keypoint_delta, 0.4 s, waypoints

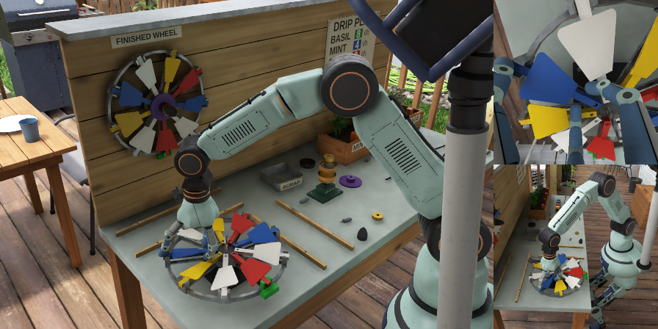R -109 681 798, 0 100 -2, 98 0 18, 78, tips 0 -91 141, 20 12 146, -22 13 147. Base. Camera 1607, 0 49 87, 100 0 0

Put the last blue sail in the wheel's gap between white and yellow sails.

R501461500527499505473499495t500531506i495498497m506496496 B500500500
